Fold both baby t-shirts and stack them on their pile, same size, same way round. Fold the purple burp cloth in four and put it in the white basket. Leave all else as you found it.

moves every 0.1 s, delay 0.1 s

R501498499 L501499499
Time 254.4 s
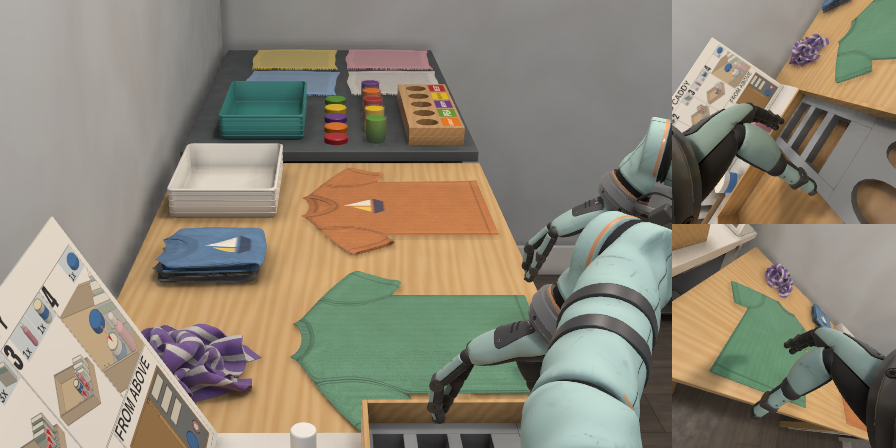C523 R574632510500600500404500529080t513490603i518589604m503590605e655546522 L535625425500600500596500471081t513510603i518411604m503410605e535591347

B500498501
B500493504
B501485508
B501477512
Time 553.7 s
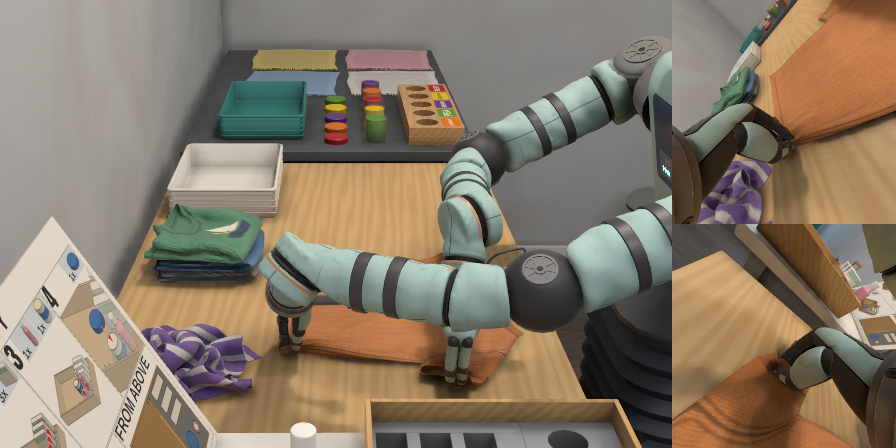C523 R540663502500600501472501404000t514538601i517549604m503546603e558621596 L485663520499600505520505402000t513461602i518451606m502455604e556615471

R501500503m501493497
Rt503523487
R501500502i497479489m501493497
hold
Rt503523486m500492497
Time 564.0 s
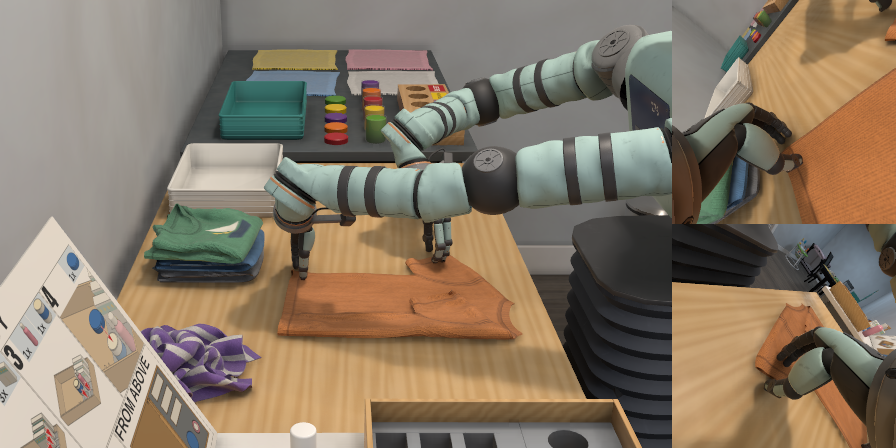C523 R541662594501600497530497405031t513518604i518561606m503562605e572619676 L486662579500600500509500400027t513480604i518440605m503441605e553606531

R501504499 L504502499
Le501502500
Le501504497
Ri500501500 Le501502499
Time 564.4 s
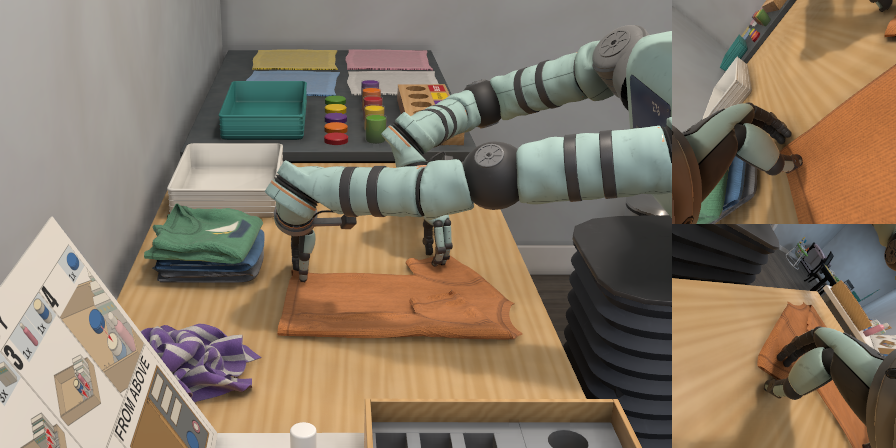C523 R541663594501600497530497405031t513517604i517561605m503561605e572620676 L486663579500600499509499400028t512481604i518440605m503441605e553605533

Le501500500
R501500500m500501500 Lt501501501e501501500
Le501501500
Rt500499500 Le501501500
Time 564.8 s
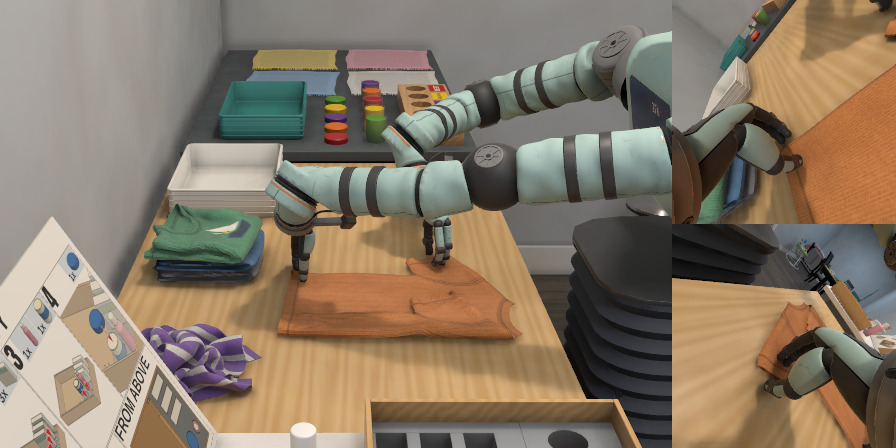C523 R541663594501600497530497405031t513517604i517561605m504561605e572620676 L486663579500600499509499400028t512481604i518440605m503441605e553605533

L503501498e502501500
Le501501500
Rt500501500i500499500m500498500 Lt501499500i500502500m500501500e501502499
R501500499t500505499i500496499m500499500 L503501497t501495499e502504496
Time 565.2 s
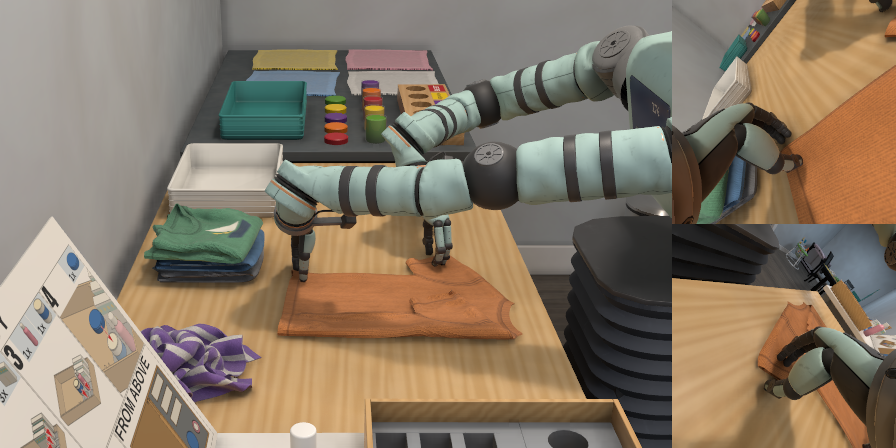C523 R541663594501600497530497405031t513517604i517561605m504562605e572620676 L486663579500600499509499400027t512481605i518440605m503441605e553605533

R501500498t501513497i500492498m500496499 L503501496t500497500i500501500m500502500e502505494
R501500497t502523493i500485496m500493498 L503500496t501495499i500502500m500501500e501504494
R502499497t502523492i500485496m500492498 L503500496t501487497i500508498m500504499e501503494
Rt503525489i499482494m500490497 L504500496t500498500i500504500m500503500e501503495
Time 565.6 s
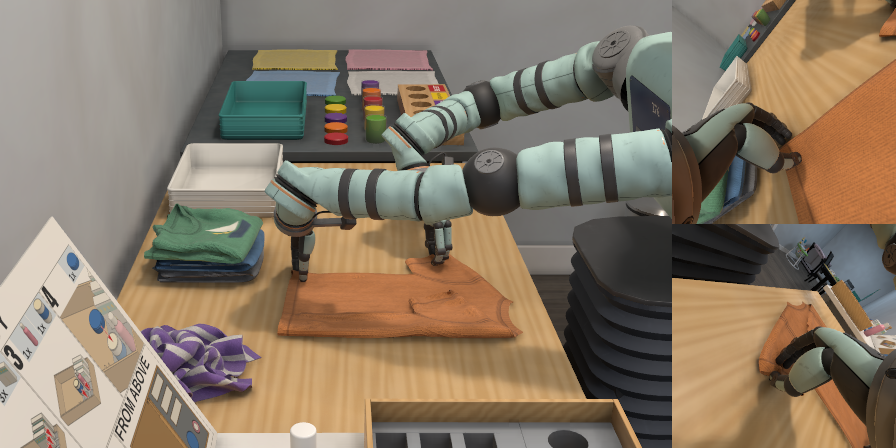C523 R541663593501600497530497405007t514533600i517551603m504556604e572621676 L486663578500600499509499400021t513477604i518443605m503442605e553606531

R501498498m500491498 Lt501492498i500505499m500503499
R502498497i499485494 L504499497t502482493i499511496m500507498
R502499497t503515493m500495499 L504499496t504471486i499519492m500511496
R501499497t503514493i501484494 L503498496
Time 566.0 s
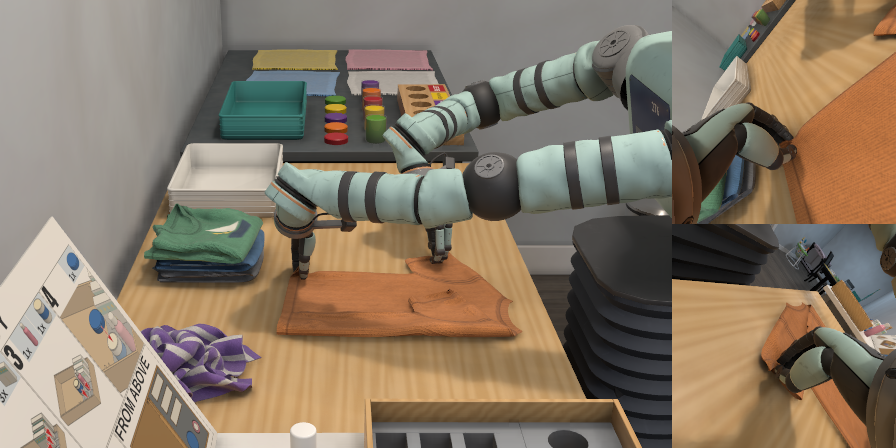C523 R542663593501600497530497405000t512539599i515549603m503548602e572621675 L486663577500600499509499400001t514464600i517452603m503449603e553607529

R501498497t504516492i502483493m501495499 L503498496i500516493m501507497
R502498498m501494498 L504498496t503478488i501517493m501507498
R502499498t504518491i501481492m500494498 L504498496i501518493
R502499497t504520489i501480491m500493497 L504498496t504478487i502519492m500507497
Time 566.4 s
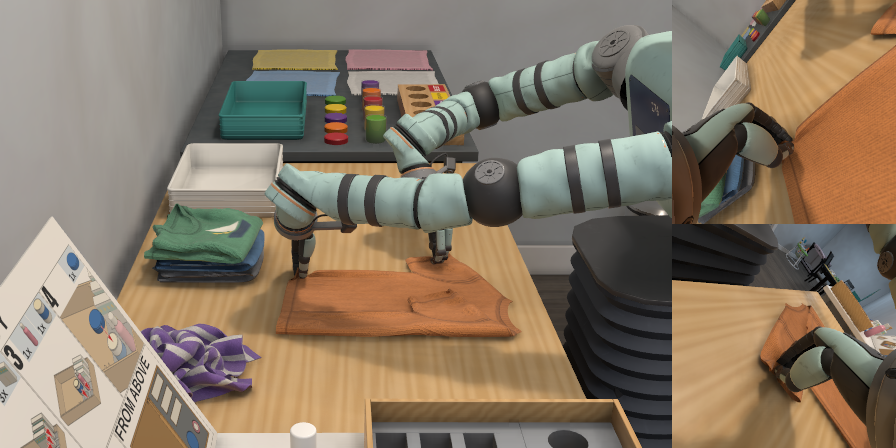C523 R542663592501600497530497405000t512539600i515549604m504547603e571621675 L486663576500600500509499400000t512462601i514451603m504453603e553608527

Rt504521488i501479490 Lt505477486i503520491m500508497
R501499498t504522488i499479490m501493497 L503499497t505476486
R501499498t503522487 L503498497
Ri498479490m500493497 L503498497t503476486i500521490m501506497
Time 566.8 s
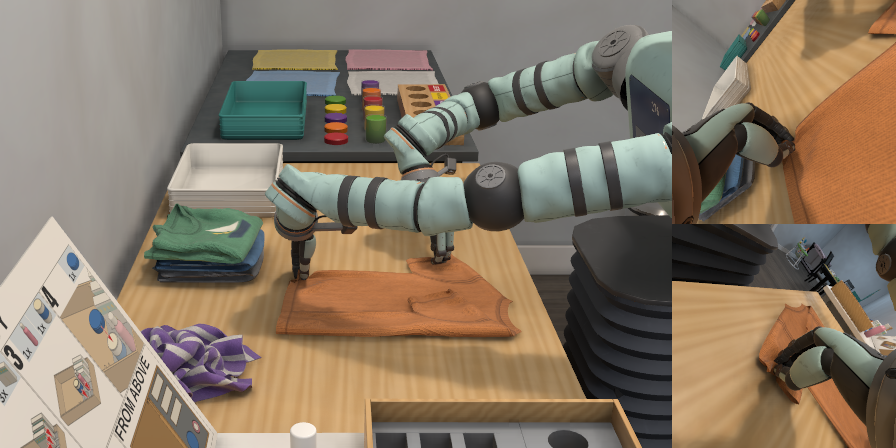C523 R542663591501600497530497405000t514540601i518548605m504545603e571621674 L486663575500600500509499400000t514462601i517451604m503456602e553609525

Rt503523486i498478489m500492496 Lt503475486i499521490m501506497
R501499499m500492497
R501499499
Lt503475485i499523489m500507497
Rt504524486i499478489
Lm500508496
Ri499477488m500492496 Lt503474484
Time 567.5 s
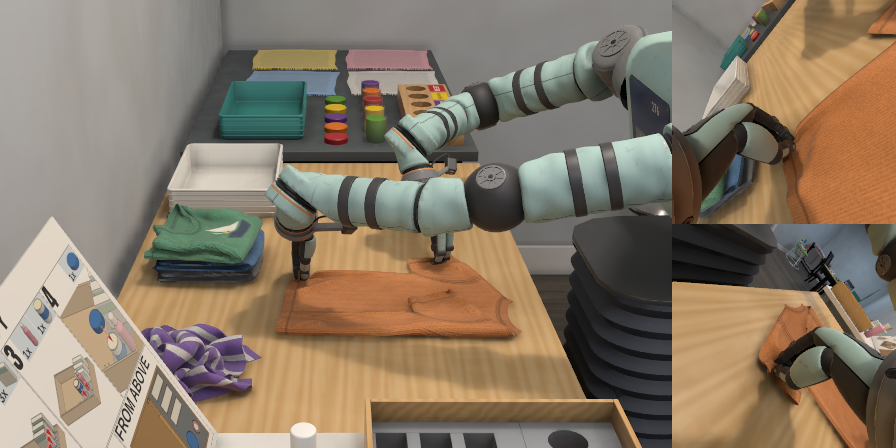C523 R542663591501600497530497405000t513539601i517547605m504544603e571621674 L486663575500600500509500400000t514462602i518451605m503456603e552609524

R501498499t504525485i499477488
R501494498501501501500 L503497499
R501490496502502501500i499476488 L503496498501500501500i498523488
R501487495502502501500m502492496 L504495497502500501500m501506497
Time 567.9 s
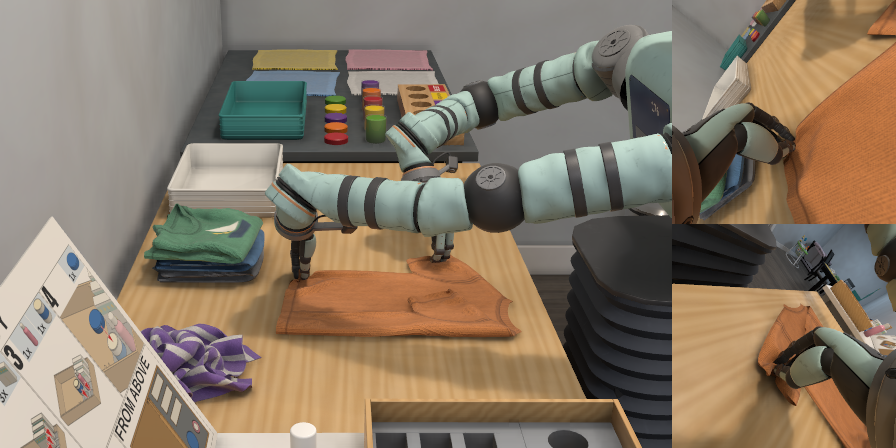C523 R542662590500600498529498404000t513540601i517548605m502544603e571620674 L486663575500600500509500400000t514461602i518451605m503458602e552609524

R502486495502502501500 L504495497502500500500
R501486493502503501500t504526484 L503495498502500500500
R501487491502503500500m501491495 L502495497502500501500
R501487490502503500500i498476487 L502495496503501501500
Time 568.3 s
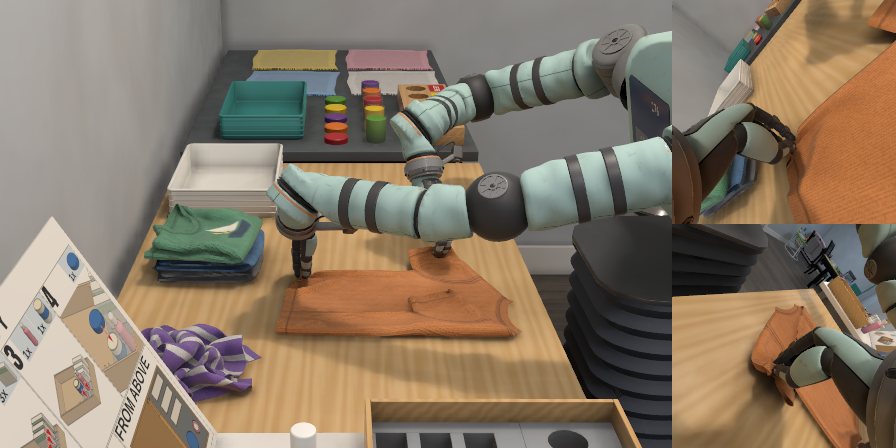C523 R542656588499600501526501403000t514539602i518547606m504544604e568616673 L487662574500600503509503400000t515461602i519451605m503459602e553611521

R501487490502503501500 L502495496503501501500
R501486490502503501500 L502495497502501501500
R501487490502503500500 L503495497502500501500
R500488489502503500500 L503495496502500501500
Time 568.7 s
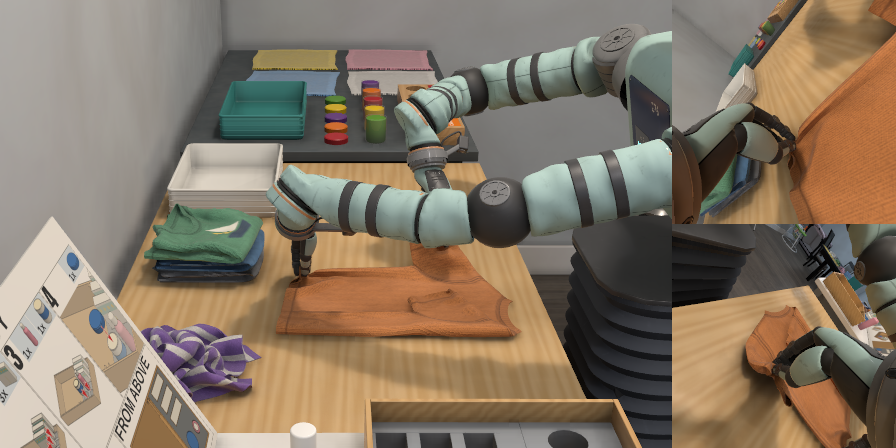C523 R542651584499600505521505402000t515539602i519547606m506544604e565612670 L486660573498600506508506401000t515461602i519451605m503459602e553612518

R500489487503503501500 L502496495502501501500
R500490486503503501500 L502496495503501501500i497524488
R501491486503503501500 L502496495503501501500
R501491486503503501500 L502496495502501501500
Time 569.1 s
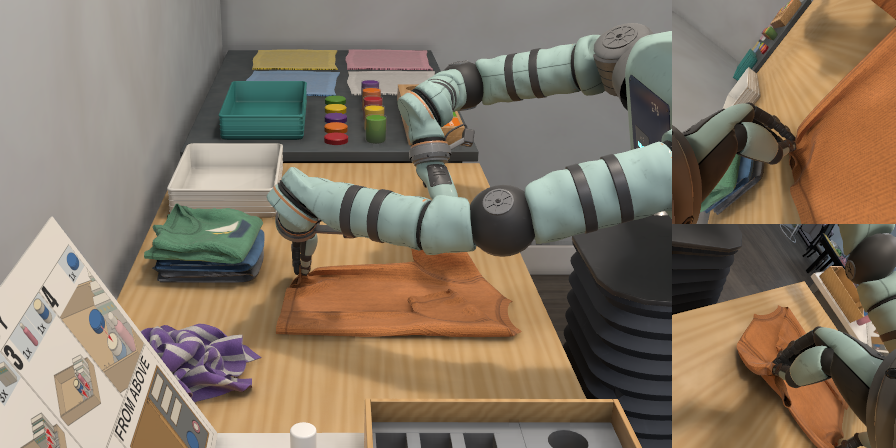C523 R542647578499600509517509402000t515539602i519547606m506544604e561608666 L486659572497599510507510401000t515461602i519451605m503459602e553613515

R500491486503503501500 L503496496502501501500t503473484
R500492483503504500500 L503496495503501501500m501506497
R500493480504505500500 L502497493503500502500
R500495479504506501500 L501497492503500502500t503473483
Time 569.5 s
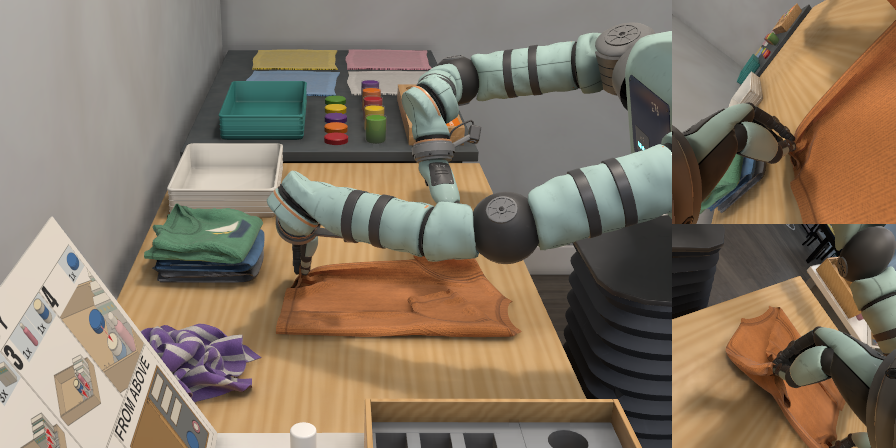C523 R541644571499599514511514402000t515539602i519547606m506544604e556604659 L487658570495599514505514401000t515461602i518451605m503459603e554614512

R500496479504506501500 L501498492504501501500
R500498479504506501500 L502498492504501501500
R500501479504506500500 L502498493503501501500
R500503478505506500500 L502499493503501501500
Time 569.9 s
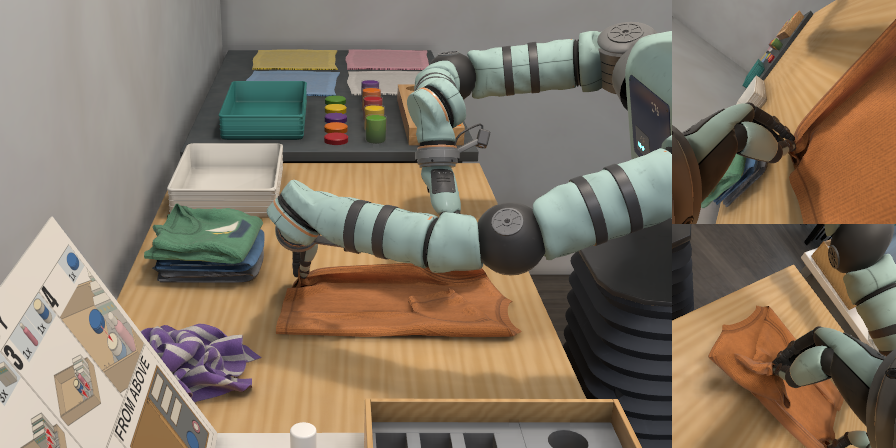C523 R541643562500598521502521402000t515539602i519547606m506544604e553600648 L486658566494598519504519402000t515461602i518451606m504458603e555616508

R500503479504505501500 L502499493503501502500
R501505483503504501500 L502499494503501501500
R501507486503504500500 L502500496503501500500
R501508488503504500500 L501500497502501500500
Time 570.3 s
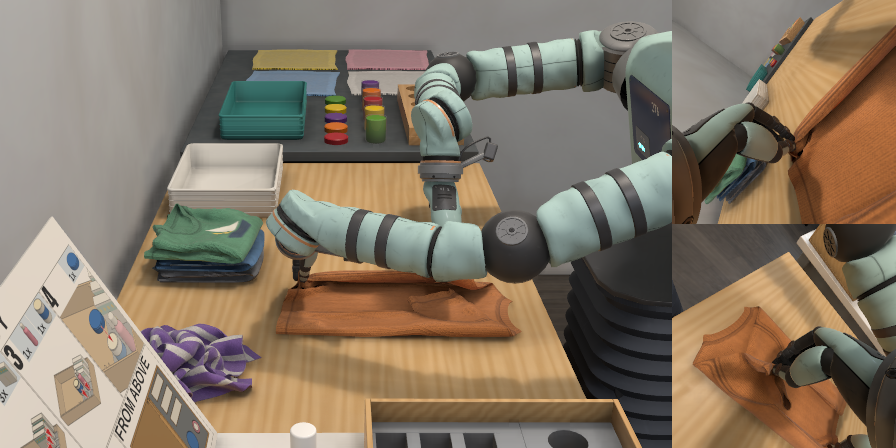C523 R540646554502596527495527404000t515539602i519547606m506544604e551598637 L486658564493597524502524403000t515461602i518451606m504458603e556618506

R501507488503504500500 L501500496502501500500
R500507488503504500500 L502500496502501500500
R500508488502504500500 L502500496502500500500
R501509488502504500500 L502500497502501501500
